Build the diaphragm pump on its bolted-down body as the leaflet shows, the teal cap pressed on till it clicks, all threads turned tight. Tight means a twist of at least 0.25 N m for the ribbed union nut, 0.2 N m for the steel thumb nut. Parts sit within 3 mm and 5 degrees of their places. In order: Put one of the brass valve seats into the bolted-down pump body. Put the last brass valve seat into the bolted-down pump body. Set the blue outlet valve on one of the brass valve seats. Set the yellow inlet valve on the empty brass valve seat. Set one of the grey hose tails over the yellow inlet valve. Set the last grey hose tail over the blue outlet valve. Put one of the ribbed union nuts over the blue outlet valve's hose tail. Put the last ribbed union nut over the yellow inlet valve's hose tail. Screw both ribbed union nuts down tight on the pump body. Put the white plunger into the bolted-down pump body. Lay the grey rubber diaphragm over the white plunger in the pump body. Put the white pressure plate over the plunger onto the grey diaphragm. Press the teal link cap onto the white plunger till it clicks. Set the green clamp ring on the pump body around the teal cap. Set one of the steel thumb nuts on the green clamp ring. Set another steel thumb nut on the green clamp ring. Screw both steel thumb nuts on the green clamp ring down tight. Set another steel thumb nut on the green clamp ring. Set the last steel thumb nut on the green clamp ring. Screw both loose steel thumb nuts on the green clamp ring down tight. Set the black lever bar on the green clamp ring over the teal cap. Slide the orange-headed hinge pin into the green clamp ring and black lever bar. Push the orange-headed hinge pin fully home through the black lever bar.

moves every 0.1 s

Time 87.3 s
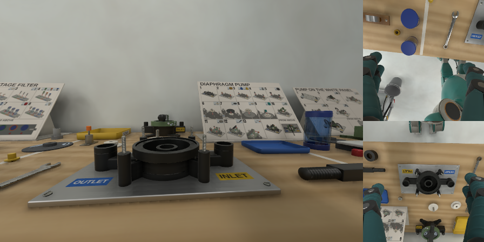C503 R502453278501600500401501485126t500425646i512574647m488574647e572414292 L400452278499600500599501516126t500575645i512426647m488426647e386416208 E492504

hold
R500497499e498502504 L500497500
R500490499e493504511 L500490499501500500500e495496501
R500483499501500500500e491501512 L500482498e493490501
R500476498e491495509 L500476498501500500500e497482499
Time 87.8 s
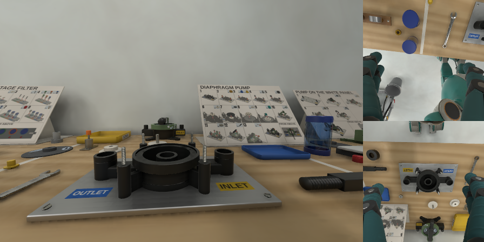C503 R502452277501600501401501484126t500425646i512574647m488574647e569420294 L401451276499600501599500516126t500575645i512426647m488426647e384419207 E492504

R501471498e491491505 L501471498e502476498
R501475498501500500500e494488501 L501473498e503475497
R500480499e497486498 L500478499501500500500e504474495
R500480499e498485497 L500480499e505473494
R500479499e499485495 L500480499e507471494
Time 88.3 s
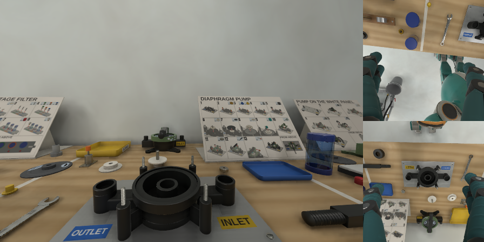C503 R503453274500600502401501484126t500425646i512574647m488574647e567427293 L401451273499600502599500516126t500575645i512426647m488426647e387419204 E492504

R500481500e499486494 L500481500e509470494
R500484501e500489494 L500483501e510470495
R500488503499500500500e500492493 L499488502499500500500e512470497
R499495505498500500500e500499495 L499496504498500500500e512476500
R499502505498500500500e499506500 L499503506e506489504
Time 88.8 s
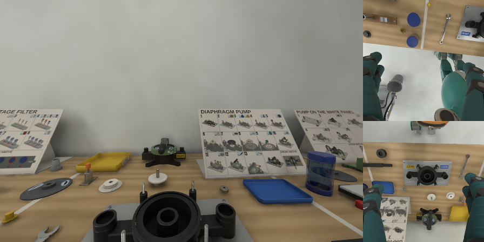C503 R503459274500600501401500484126t500425646i512574647m488574647e566436288 L401458273499600501599501516126t500575645i512426647m488426647e393416201 E492504

Re498506503
L499500501500500500500
L500497498
hold
E502505
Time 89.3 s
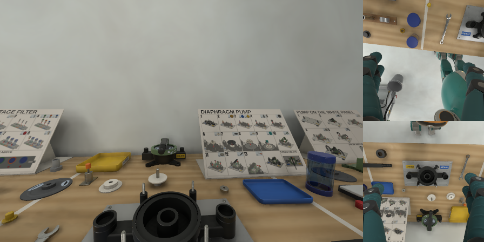C503 R502461275500600500401500484126t500425646i512574647m488574647e566437289 L401459274499600500599501516126t500575645i512426647m488426647e393417202 E492504

E510526
R500500501 E521554
E530575
E530576
E522555
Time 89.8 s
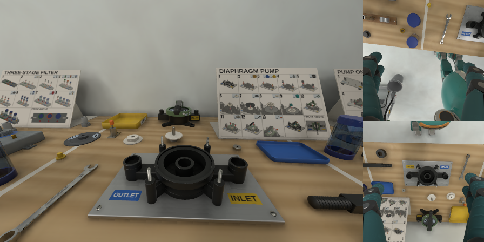C521 R508453274500600500400500496126t500425646i512574647m488574647e573430281 L407452286499600500600501504126t500575645i512426647m488426647e391409215 E498521

hold
hold
hold
hold
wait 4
R498501502500501501500
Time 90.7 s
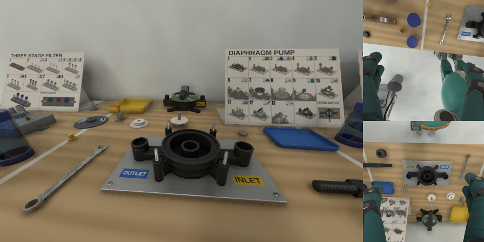C525 R510451274500600500400500499126t500425646i512574647m488574647e575428279 L409450288499600500600501501126t500575645i512426647m488426647e391407218 E500525

R496502505501502502500
R494503508502502504500e503500499
R491504511503503506500e505499498
R489505515505504507500e506501499
R488505520506504508500e506501499
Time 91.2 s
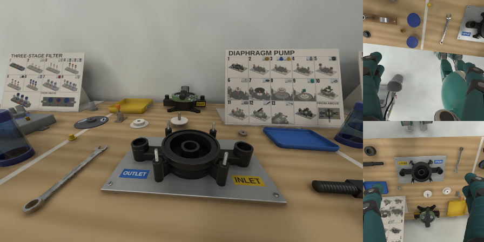C525 R505454280492600505400492504126t500425646i512574647m488574647e576429279 L409450288499600500600501501126t500575645i512426647m488426647e391407218 E500525

R487505524507504510500e508501498
R486504527509504511500e509501498
R486504531510504511500e510502498
R486503536512503512500e511503498
R487500539514503513500e512503497
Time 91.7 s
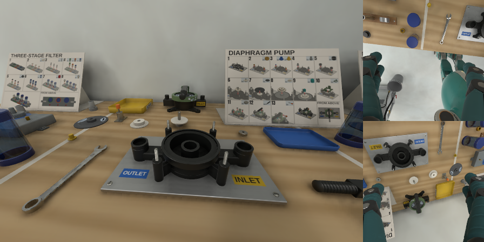C525 R497456296473594522405471507126t500425646i512574647m488574647e581430278 L409450288499600500600501501126t500575645i512426647m488426647e391407218 E500525

R489500542516502513500e513504497
R491497544518501513500e514503496
R493494545519500512500e515504496
R496492546521499511500e515505496
R499489545523497510500e516504494
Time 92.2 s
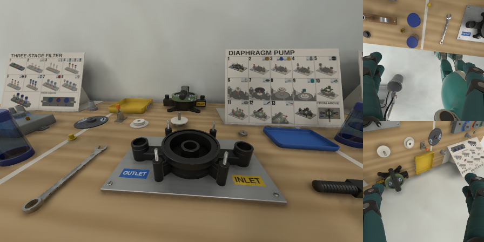C525 R492453321454573551414449495126t500425646i512574647m488574647e588432276 L409450288499600500600501501126t500575645i512426647m488426647e391407218 E500525

R501487541525495509500e517505494
R503486537526493507500e517504493
R505488532526491505500e517505493
R505486524527489503500e517504492
R505490516527488501500e517507493
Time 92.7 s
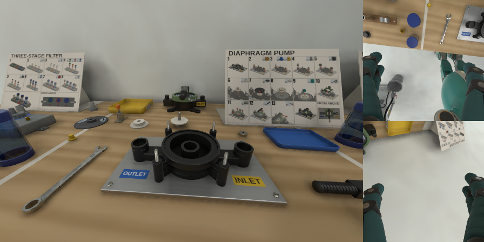C525 R492446341437537568424451457126t500425646i512574647m488574647e597434272 L409450288499600500600501501126t500575645i512426647m488426647e391407218 E500525

R505492510528485498500e516505492
R503493502529483495500e514503492
R500495493530481492500e513503492
R497499486533479488500e509502494 L500500500
R494499480536477485500
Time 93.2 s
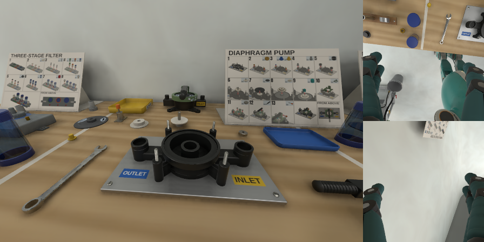C525 R493442340418509556444495418126t500425646i512574647m488574647e604436268 L409450288499600500600501501126t500575645i512426647m488426647e391407218 E500525

R493504476538475480500
R492507473542474477500
R492511472545473476500
R494517474545472474500e491489501
R498520478545472473500e488484500
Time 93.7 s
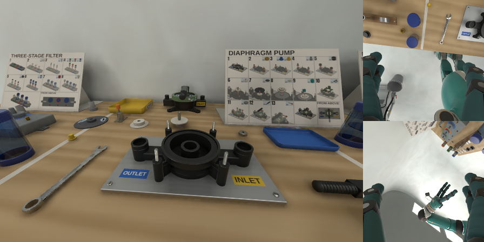C525 R489447325403519518502574433126t500425646i512574647m488574647e603432268 L409450288499600500600501501126t500575645i512426647m488426647e391407218 E500525

R504522483544473473500
R510524489541473472500
R516525495539473471500
R522523501535474472500
R527522506531475472500
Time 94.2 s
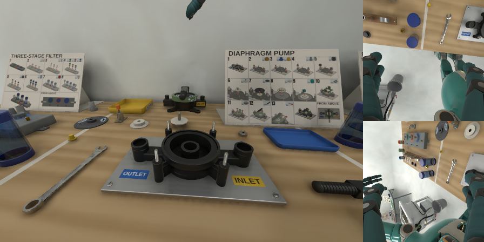C525 R496461319420560500559579517126t500425646i512574647m488574647e596426268 L409450288499600500600501501126t500575645i512426647m488426647e391407218 E500525

R531518509528476472500e486483498
R533513512524479472500e486484498
R535508514520481473500e488487498
R535501514517482474500e489488497
R535501513513485475500
